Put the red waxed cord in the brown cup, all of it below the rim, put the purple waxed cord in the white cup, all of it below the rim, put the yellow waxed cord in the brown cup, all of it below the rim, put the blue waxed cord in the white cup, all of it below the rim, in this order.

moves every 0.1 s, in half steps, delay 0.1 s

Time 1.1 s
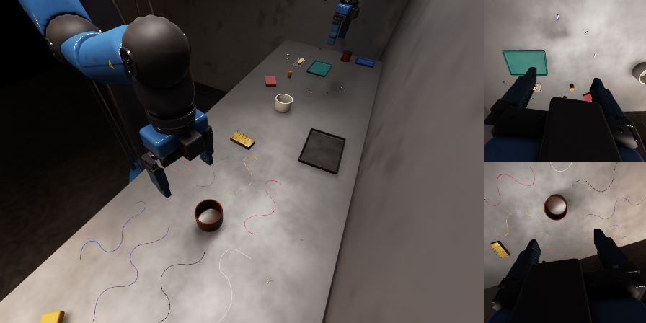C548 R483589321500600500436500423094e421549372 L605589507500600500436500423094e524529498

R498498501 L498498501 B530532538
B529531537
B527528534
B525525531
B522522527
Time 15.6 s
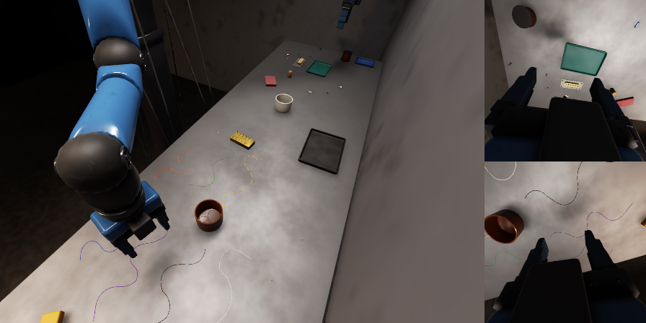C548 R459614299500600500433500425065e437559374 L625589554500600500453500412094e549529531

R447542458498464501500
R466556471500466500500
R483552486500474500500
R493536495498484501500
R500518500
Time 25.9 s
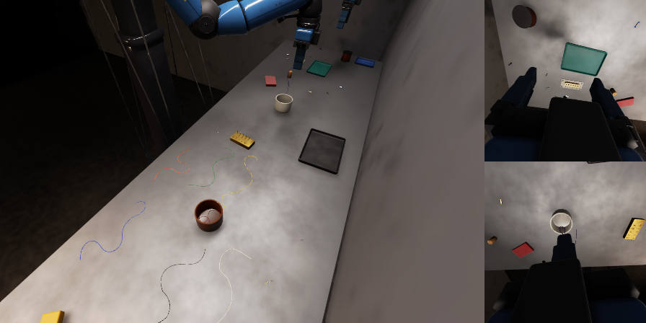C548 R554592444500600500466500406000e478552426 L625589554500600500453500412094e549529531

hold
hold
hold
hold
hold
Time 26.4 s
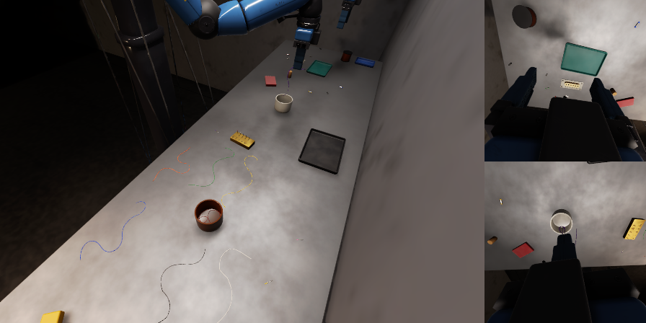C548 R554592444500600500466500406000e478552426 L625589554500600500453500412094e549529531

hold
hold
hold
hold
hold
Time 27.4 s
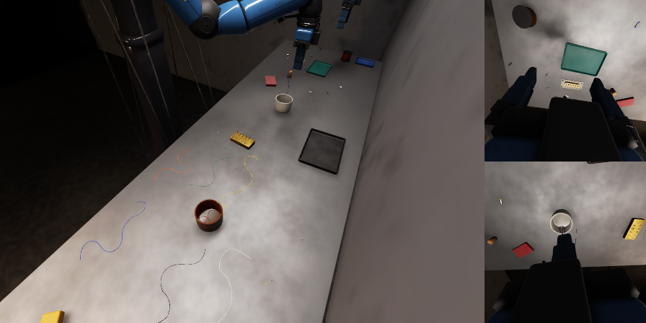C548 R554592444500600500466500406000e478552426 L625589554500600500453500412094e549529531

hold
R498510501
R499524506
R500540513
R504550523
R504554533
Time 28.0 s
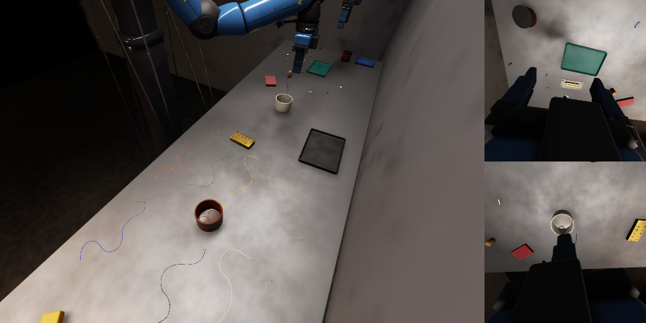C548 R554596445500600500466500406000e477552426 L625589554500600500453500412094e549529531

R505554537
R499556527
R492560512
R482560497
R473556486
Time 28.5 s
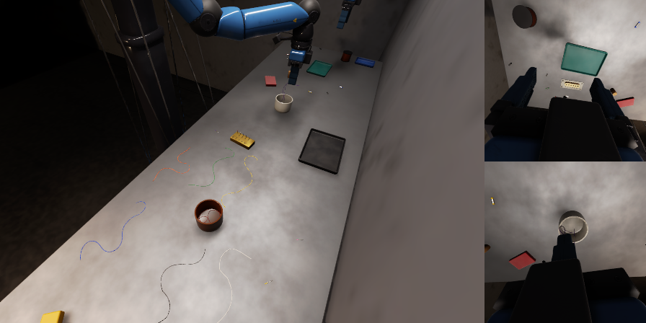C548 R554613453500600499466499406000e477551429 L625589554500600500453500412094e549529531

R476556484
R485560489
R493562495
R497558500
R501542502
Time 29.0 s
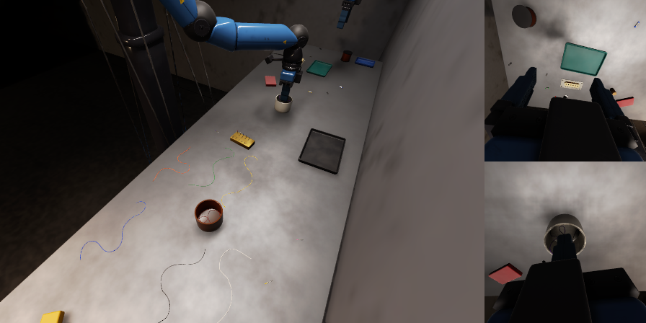C548 R549630450500600500466500406000e474554428 L625589554500600500453500412094e549529531

R501526502
R499512498
hold
hold
hold
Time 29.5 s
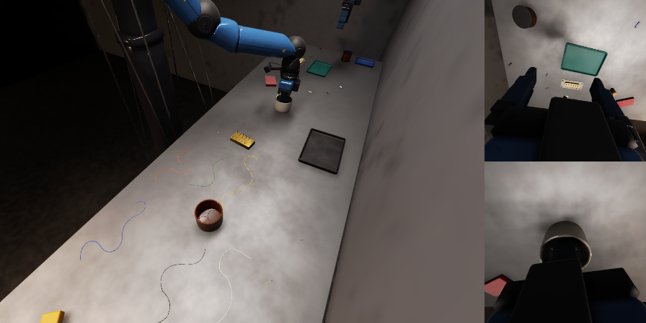C548 R549636450500600500466500406000e476552428 L625589554500600500453500412094e549529531

hold
R501500502500500500519
hold
hold
hold
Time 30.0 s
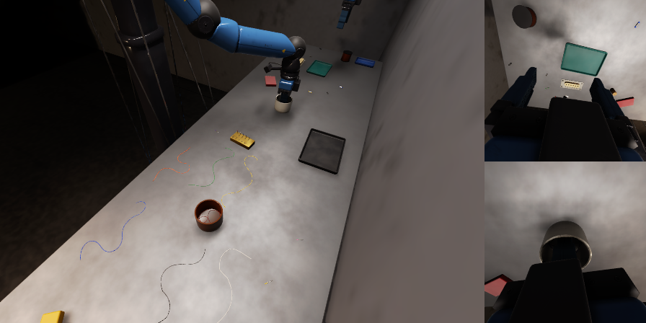C548 R549636450500600500466500406000e476552428 L625589554500600500453500412094e549529531

hold
hold
R499496498
R499478498
R498454501
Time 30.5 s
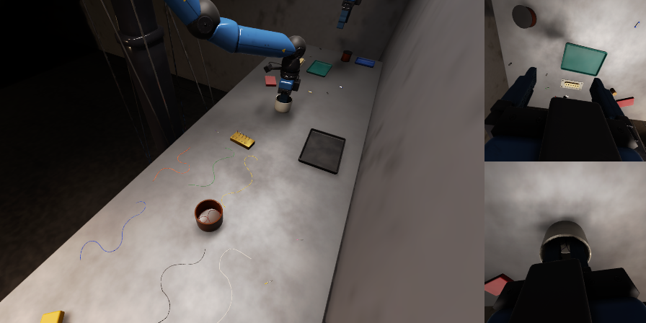C548 R549636450500600500466500406019e476552428 L625589554500600500453500412094e549529531

R498426501
R500408500
R499420498
R500442500
R500470500
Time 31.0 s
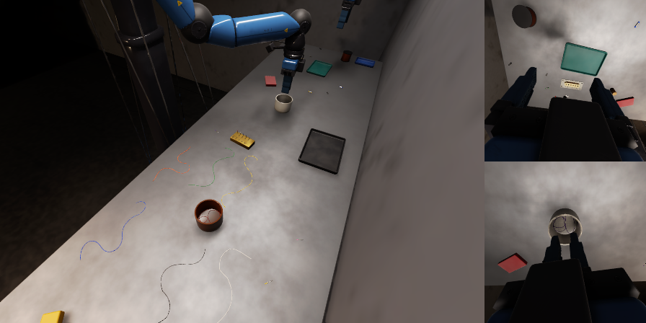C548 R549616450501600500466500406019e472555427 L625589554500600500453500412094e549529531

hold
hold
hold
R493500485500504500507
R485498466500508500500
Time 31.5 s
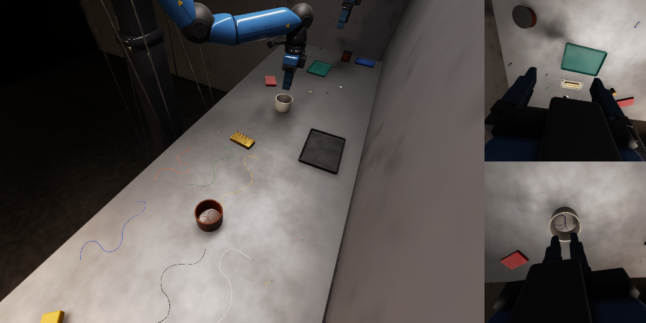C548 R549614449500600500466500406019e472555427 L625589554500600500453500412094e549529531

R473500436500514500500
R465500414500520500500
R459500401500524500500
R457500398500526500500
R457500398500526500500
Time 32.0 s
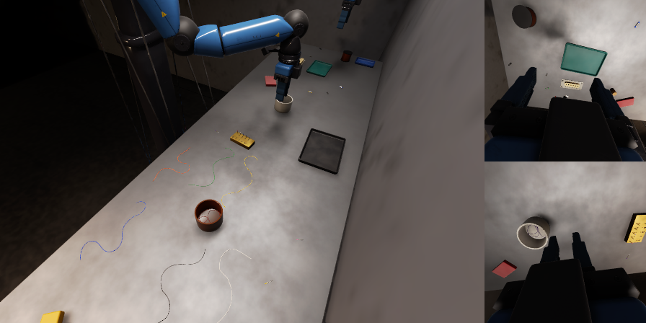C548 R541613429501600500450500413026e463561419 L625589554500600500453500412094e549529531

R458500400498524501500
R458500400498524501500
R460500398498526501500
R458500397498526501500
R458500397500524500500
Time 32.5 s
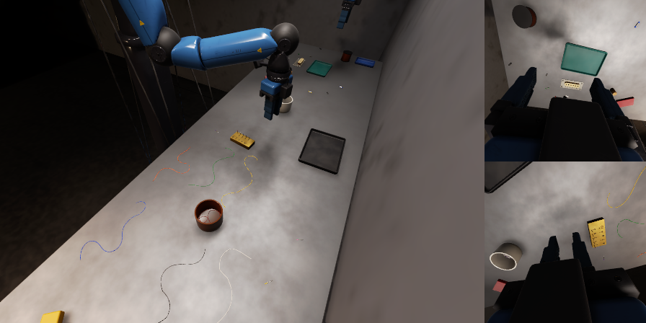C548 R529613401500600500431500428026e451565411 L625589554500600500453500412094e549529531

R458500397500524500500
R458502397498526501500
R460506398498526501500
R461514403497526500500
R469540422497528500500
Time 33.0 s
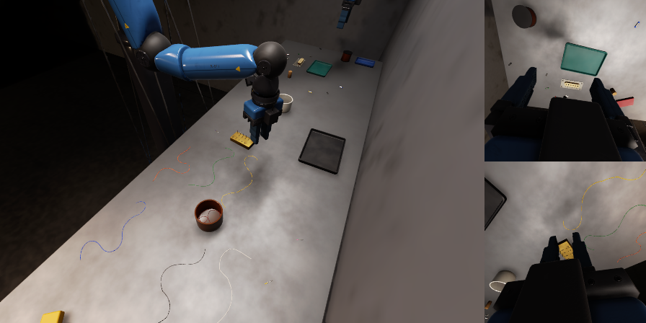C548 R518614372500600501415501447026e446566405 L625589554500600500453500412094e549529531

R477562444498528501500
R487558469498520501500
R497540490500512500500
R502520499
R500506500497502500500
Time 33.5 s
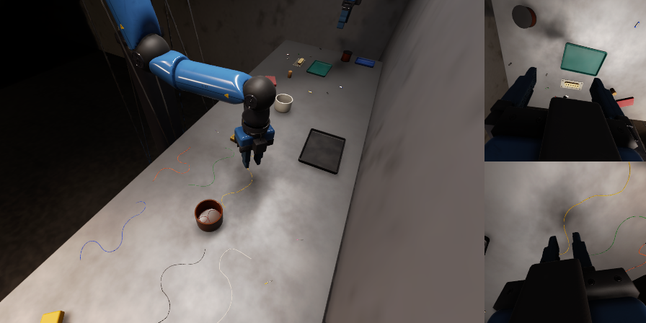C548 R514627362500600501407500463026e445566402 L625589554500600500453500412094e549529531

hold
hold
R500510500
R500522500
R500536500
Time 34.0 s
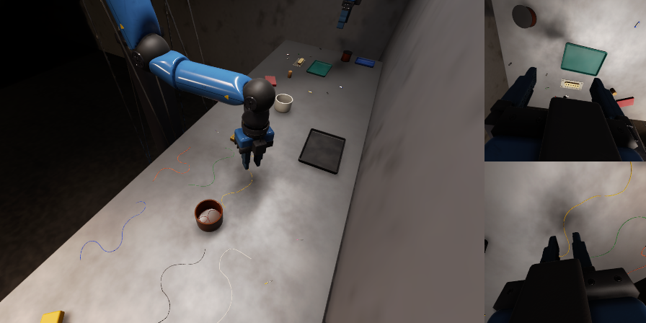C548 R514629362500600500407500464026e445566403 L625589554500600500453500412094e549529531

R500544500
R500538500
R500526500
R500516500
R500508500
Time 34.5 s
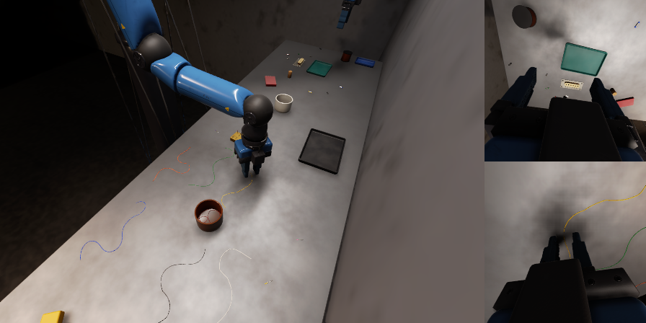C548 R514638362500600500407500464026e446566402 L625589554500600500453500412094e549529531

R500504500
hold
hold
R500504500500500500474
hold
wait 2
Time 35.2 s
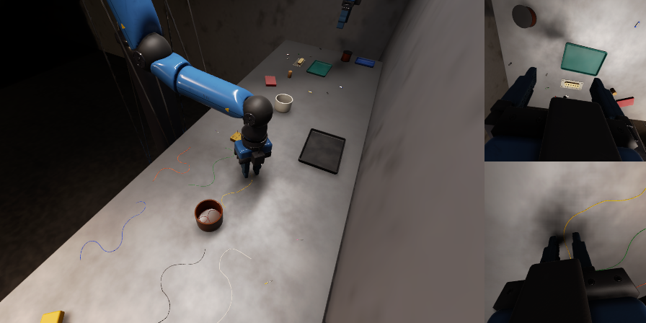C548 R514639362500600500407500464022e446566402 L625589554500600500453500412094e549529531

hold
hold
hold
hold
hold
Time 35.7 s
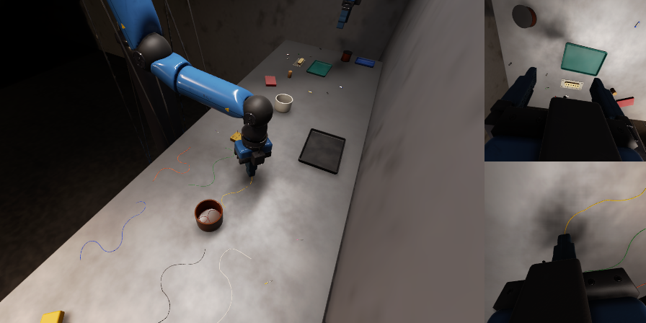C548 R514639362500600500407500464000e446566402 L625589554500600500453500412094e549529531

hold
R500492500
R500478500
R500456500
R500438500
R500418500
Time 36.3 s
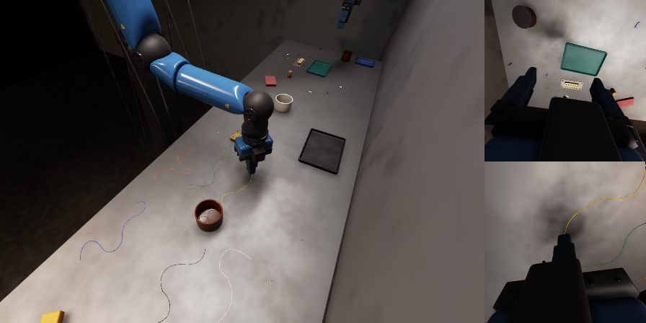C548 R514634362500600500407500464000e445566403 L625589554500600500453500412094e549529531

R497404500500500497500
R497396497498500494500
R495396494495500494500
R487398487492500491500
R479404478490500485500
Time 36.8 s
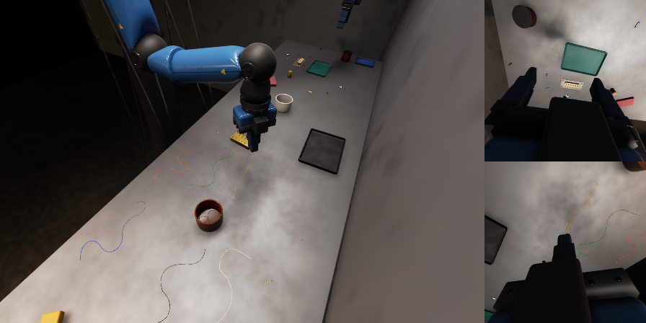C548 R513608361504600497407503463000e444566403 L625589554500600500453500412094e549529531

R466416466487500485500
R456432453487500487500
R444450440487500490500
R437468430488502495500
R433482426492502499500
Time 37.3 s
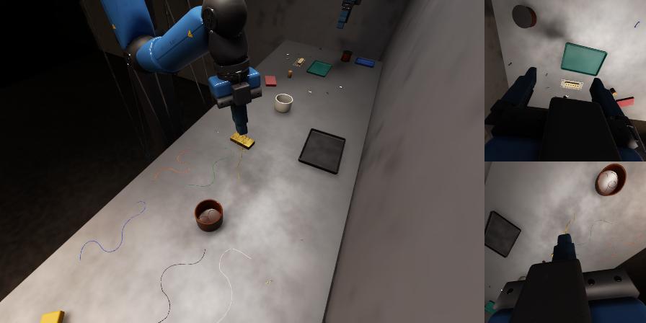C548 R503587351517598486408511462000e439567403 L625589554500600500453500412094e549529531

R433492426493500504500
R438496432494500505500
R448500444497502505500
R461500457497502505500
R472500469
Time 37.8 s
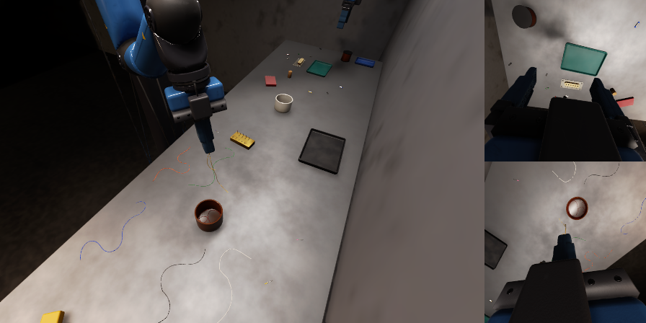C548 R487584333515597481408507463000e437567400 L625589554500600500453500412094e549529531

R482500481
R491500489
hold
R500500500498500501500
hold
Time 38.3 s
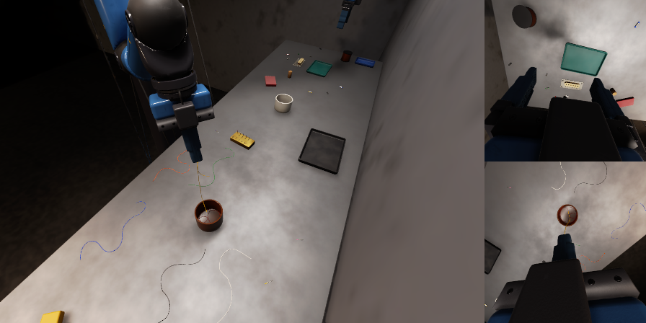C548 R482584328514597480407506463000e436567398 L625589554500600500453500412094e549529531

hold
hold
hold
hold
hold
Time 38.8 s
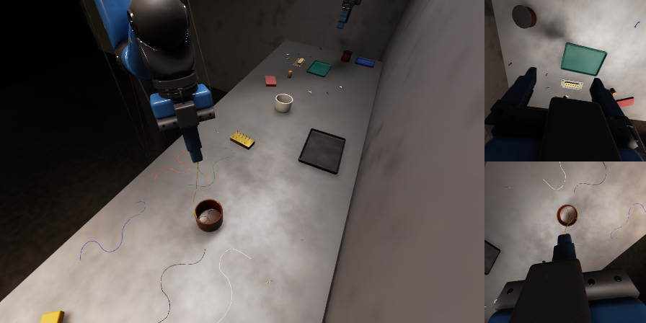C548 R483584328513597479407505463000e436567398 L625589554500600500453500412094e549529531

hold
hold
hold
hold
hold
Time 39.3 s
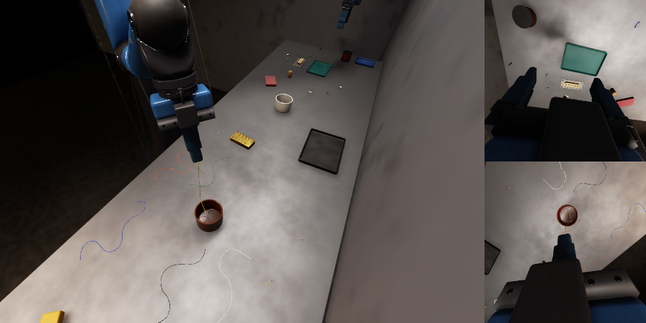C548 R483584328513597479407505463000e436567398 L625589554500600500453500412094e549529531

hold
hold
hold
hold
hold
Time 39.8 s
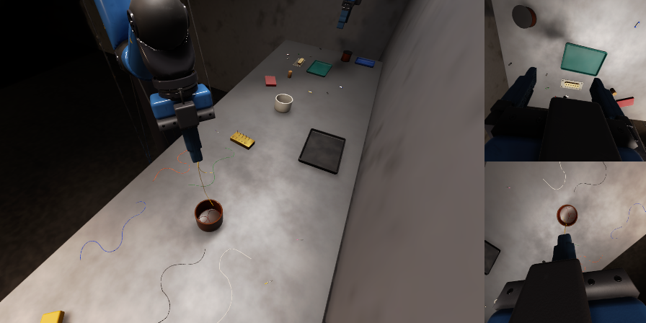C548 R483584328513597479407505463000e436567398 L625589554500600500453500412094e549529531

R499510498503500500500
R499524496504500502500
R501538486507500505500
R504548476509500508500
R504546468511500507500
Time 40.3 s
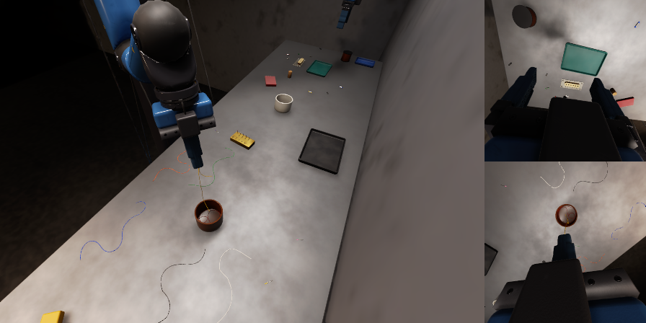C548 R483589326512598482407504463000e437567397 L625589554500600500453500412094e549529531

R503542466512500508500
R505536465512500508500
R506534466511500507500
R507538471509500505500
R505544478509500505500
